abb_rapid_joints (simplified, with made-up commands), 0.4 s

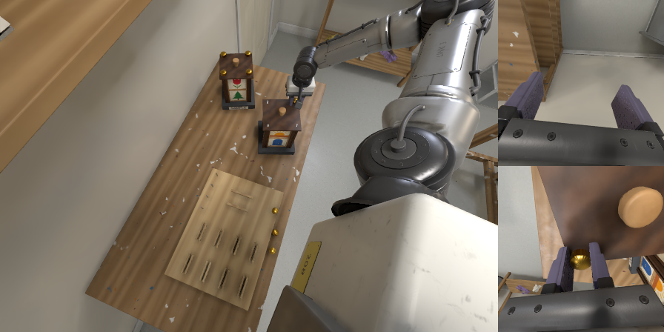R joints 54 98 -94 104 85 -50 70, 270 -609 217, 0 0 -100, 89 46 0, 25. L joints 73 102 -100 123 78 -66 23, 279 518 287, 0 0 -100, 0 100 0, 94. Torso joints 611. Base. Head -62 68. Camera 186 -50 854, 17 -33 -93, -89 -46 0
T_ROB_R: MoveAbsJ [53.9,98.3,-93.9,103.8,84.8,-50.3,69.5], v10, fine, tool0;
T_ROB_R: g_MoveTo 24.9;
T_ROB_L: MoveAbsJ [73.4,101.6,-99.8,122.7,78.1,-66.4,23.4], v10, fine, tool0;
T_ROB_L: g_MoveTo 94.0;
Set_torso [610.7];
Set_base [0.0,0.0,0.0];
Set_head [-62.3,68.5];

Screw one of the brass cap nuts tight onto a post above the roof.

T_ROB_R: MoveAbsJ [57.0,98.2,-96.5,103.8,84.6,-50.9,123.1], v40, fine, tool0;
T_ROB_R: g_MoveTo 0.0;
T_ROB_L: MoveAbsJ [73.5,101.6,-99.8,122.7,78.2,-66.5,23.3], v10, fine, tool0;
Set_base [0.0,-0.1,0.0];
